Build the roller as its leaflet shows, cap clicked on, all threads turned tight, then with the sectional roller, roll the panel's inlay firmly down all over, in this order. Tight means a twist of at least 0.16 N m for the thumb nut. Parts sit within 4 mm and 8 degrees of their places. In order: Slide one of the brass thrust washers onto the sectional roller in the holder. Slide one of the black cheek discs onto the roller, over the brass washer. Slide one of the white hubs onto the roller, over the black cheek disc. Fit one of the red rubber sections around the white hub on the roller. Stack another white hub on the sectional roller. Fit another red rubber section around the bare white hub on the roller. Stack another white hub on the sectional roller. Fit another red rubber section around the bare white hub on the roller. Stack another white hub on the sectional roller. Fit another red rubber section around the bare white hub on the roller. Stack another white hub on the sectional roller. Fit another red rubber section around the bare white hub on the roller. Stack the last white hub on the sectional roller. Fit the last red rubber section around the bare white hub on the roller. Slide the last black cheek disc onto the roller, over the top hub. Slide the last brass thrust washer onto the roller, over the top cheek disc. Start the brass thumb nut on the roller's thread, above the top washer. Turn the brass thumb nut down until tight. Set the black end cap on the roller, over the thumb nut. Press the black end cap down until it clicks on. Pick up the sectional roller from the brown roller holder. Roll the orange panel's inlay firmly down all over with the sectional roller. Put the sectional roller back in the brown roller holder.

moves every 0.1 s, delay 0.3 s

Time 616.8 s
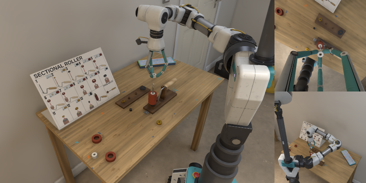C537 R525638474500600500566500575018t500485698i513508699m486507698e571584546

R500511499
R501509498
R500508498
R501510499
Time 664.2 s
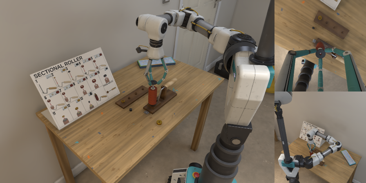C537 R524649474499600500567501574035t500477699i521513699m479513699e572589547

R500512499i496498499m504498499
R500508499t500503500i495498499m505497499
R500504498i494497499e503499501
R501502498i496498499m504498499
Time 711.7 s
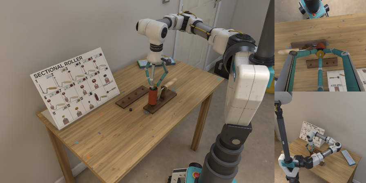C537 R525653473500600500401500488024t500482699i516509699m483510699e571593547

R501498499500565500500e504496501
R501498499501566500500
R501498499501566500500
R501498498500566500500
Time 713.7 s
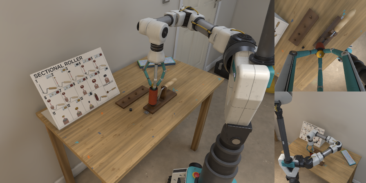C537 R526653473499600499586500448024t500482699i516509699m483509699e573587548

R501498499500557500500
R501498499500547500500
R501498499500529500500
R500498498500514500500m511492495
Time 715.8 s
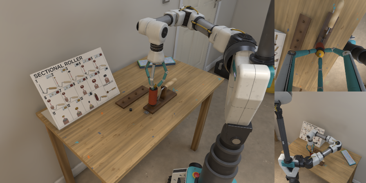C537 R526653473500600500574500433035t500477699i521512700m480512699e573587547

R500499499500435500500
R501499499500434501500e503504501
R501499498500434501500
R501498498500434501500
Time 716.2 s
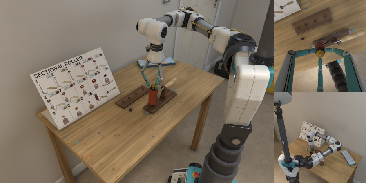C537 R526653473500600500600500495037t500475700i521512700m479512699e573588547

R501499499500435500500e502504501
R500499499500435500500
R500499499500435500500
R500499498500435500500e502503501
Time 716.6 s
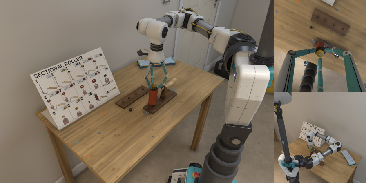C537 R526653473500600500567500574037t500475700i521512700m478512700e573590548

R501499499500435500500
R501499499500435500500
R501499499500434500500
R501499499500434500500e502502501
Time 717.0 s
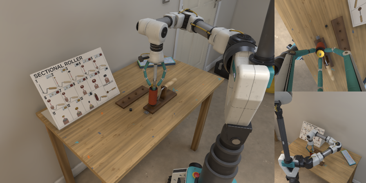C537 R526653473500600500496500600037t500475700i521512700m478512700e572591547

R501499498500434500500
R501498498500435500500
R501499498500435500500
R500499499500435500500
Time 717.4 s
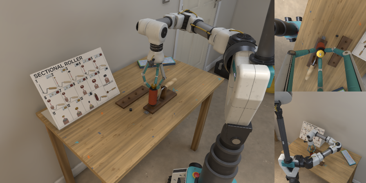C537 R526653473501600500434500575037t500475700i521512700m478512700e572592547

R500499499500436500500e503503502
R500499499500443500500
R501499499500454500500
R501499498500471500500
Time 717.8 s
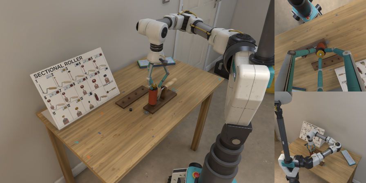C537 R526653473500600500400500506037t500475700i521512700m478512700e572593547

hold
hold
Rt500504500i497498500m503498500
Rt500509500i492496500m508495500
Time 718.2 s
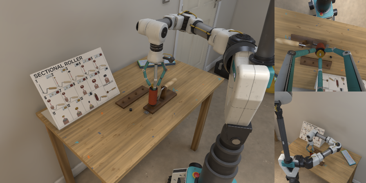C537 R526653473500600500413500450037t500475700i521512700m478512700e572593547

Rt500503499i497498499m504498499
Rt500507498i491495497m509495497
Rt500510496i487493495m513493495
Rt500511497i486492495m515492495
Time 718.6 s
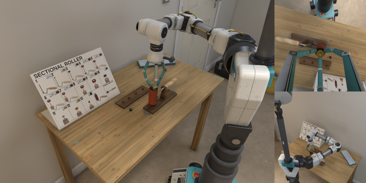C537 R526653473500600500415500447027t500480700i517510700m482510700e571594547

R501498499
hold
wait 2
R500498499500512501500
R500499499500527501500
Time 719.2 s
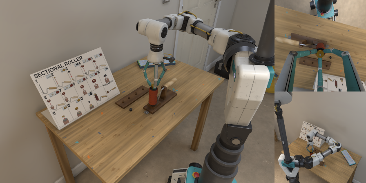C537 R526653473500600500415500447025t500482699i516510699m483509699e571594547

R500499499500544501500e505496502
R501498498500556500500
R501498498501562500500
R501499498500565500500i485495495m511491495
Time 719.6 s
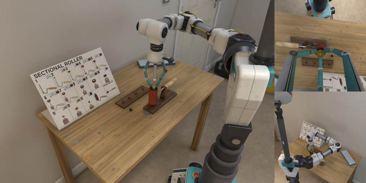C537 R525653473500600500407500464024t500482699i517508699m484510699e572594547

R500499499500565500500
R501498499500566500500e504497502
R501498499500565500500
R501498499500565500500
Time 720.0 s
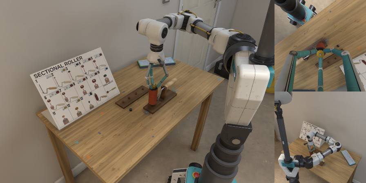C537 R525653473500600500406500535024t500482699i517509699m484510699e572592547

R501499499500565500500
R501499499500566500500e504495501
R501499499500566500500
R501498499500566500500
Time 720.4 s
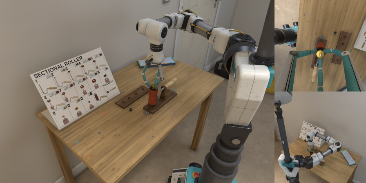C537 R525653473500600500458500591024t500482699i517509699m484510699e572591547

R501499499500565500500m512490495
R501498499500565500500
R501498498500565500500e503498501
R501498498500566500500
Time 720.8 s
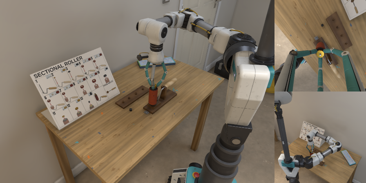C537 R525653473500600500525500597024t500482699i516509699m484510699e573590547

R501499498500566499500i484498495m510489496
R501498499500563499500i482500495m508487496e504494501
R501499499500551500500i481503495m506485496
R500499498500481501500i483506496m505480495
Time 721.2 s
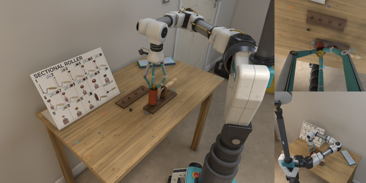C537 R525653473500600499591500543024t500482699i519505699m487512699e573589548

hold
R500499497
hold
Ri488502497
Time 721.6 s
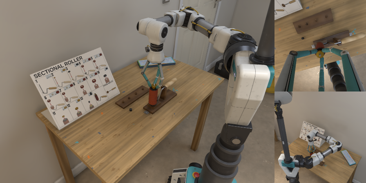C537 R526654474500600499600500500024t500482699i516504698m487515699e573588548

R501499496500500500500t500514495i482498494m519478490
R501499496500503500500t500523491i472491489m530472484
R501499496500506500500t500525490i469490487m532470482
R501498496500509500500
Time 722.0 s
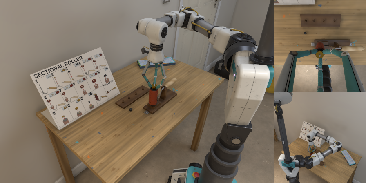C537 R525654474500600499595500531024t500482699i513509698m482511699e573589548

R501498496500511500500m530470483
R501498496500511500500m529469483
R501498496500509500500i468493487m528468483
hold
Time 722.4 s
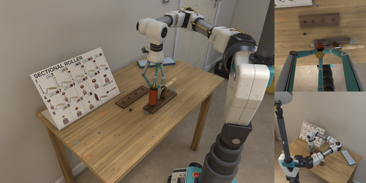C537 R525654474500600499597500523022t500483698i513507698m483512699e573589548

Ri467495488m527466483
hold
Ri467496488m527465483
hold
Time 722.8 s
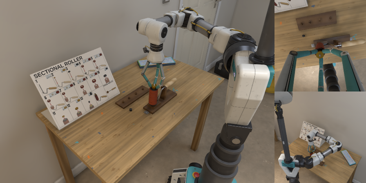C537 R526654474500600499599500514022t500483698i514506698m484513699e573589548

Ri467497487m526464482
Ri470493488
R501499498i475487489
Ri495481496m525466482
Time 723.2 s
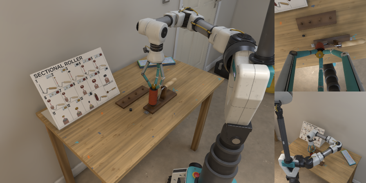C537 R526654474500600499599500514022t500482698i512509698m484512699e573589547

R501499500t500531488i506481501m533488486
Rt500517495i496486497m527502492
Rt500514496i494489496m523506495
Rt500514496i493488495m524504494
